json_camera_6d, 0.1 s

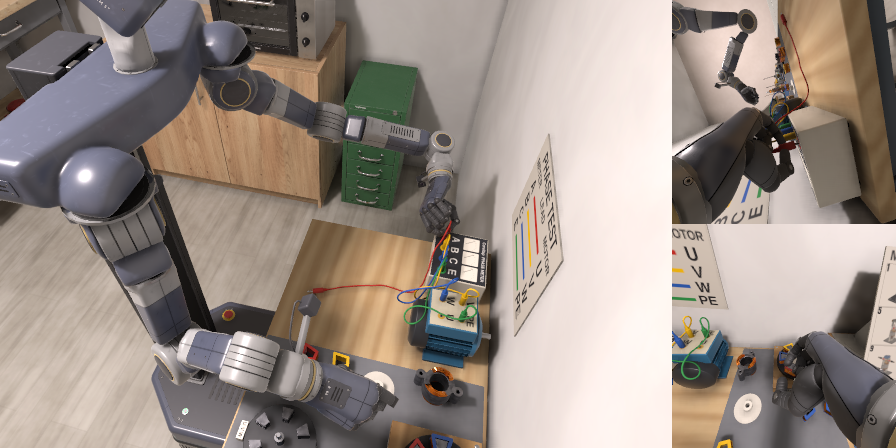R 59 269 747, 37 28 89, 83 33 -45, 9, tips 17 30 106, 18 64 108, 6 44 74, -10 41 66, -21 39 60. L 279 23 1097, 51 84 -19, 80 -38 46, 0, tips 18 -36 106, 18 -57 108, 7 -45 62, -10 -43 55, -22 -42 51. Base. Camera 1743, 1 -67 -74
{"right": {"position": [0.059, 0.269, 0.747], "rotation": [0.418, -0.902, 0.110, 0.831, 0.331, -0.446], "gripper": 0.009, "thumb": [0.017, 0.030, 0.106], "index": [0.018, 0.064, 0.108], "middle": [0.006, 0.044, 0.074], "ring": [-0.010, 0.041, 0.066], "little": [-0.021, 0.039, 0.060]}, "left": {"position": [0.279, 0.023, 1.097], "rotation": [-0.316, 0.391, 0.865, 0.799, -0.383, 0.465], "gripper": 0.000, "thumb": [0.018, -0.036, 0.106], "index": [0.018, -0.057, 0.108], "middle": [0.007, -0.045, 0.062], "ring": [-0.010, -0.043, 0.055], "little": [-0.022, -0.042, 0.051]}, "base": [0.000, 0.000, 0.000]}

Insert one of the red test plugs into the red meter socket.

{"right": {"position": [0.060, 0.269, 0.748], "rotation": [0.418, -0.902, 0.110, 0.831, 0.331, -0.446], "gripper": 0.009, "thumb": [0.017, 0.030, 0.106], "index": [0.018, 0.064, 0.108], "middle": [0.006, 0.044, 0.073], "ring": [-0.010, 0.041, 0.065], "little": [-0.021, 0.039, 0.059]}, "left": {"position": [0.280, 0.030, 1.106], "rotation": [-0.320, 0.386, 0.865, 0.798, -0.383, 0.465], "gripper": 0.000, "thumb": [0.023, -0.060, 0.089], "index": [0.024, -0.034, 0.090], "middle": [0.007, -0.045, 0.062], "ring": [-0.010, -0.043, 0.055], "little": [-0.022, -0.042, 0.051]}, "base": [0.000, 0.000, 0.000]}
